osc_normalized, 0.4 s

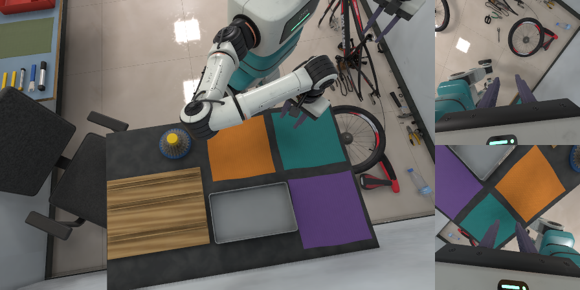R 334 -255 201, 0 0 -100, -100 0 0, 45. L 346 219 208, 0 0 -100, 100 0 0, 45. Base. Camera 400 -652 939, -23 21 -95, 73 68 -3

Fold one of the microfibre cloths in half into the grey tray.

[0.000, 0.000, 0.000, 0.000, 0.000, 0.000, 0.30, 0.000, 0.000, 0.000, 0.000, 0.000, 0.000, 0.30, 0.281, -0.036, -0.395]
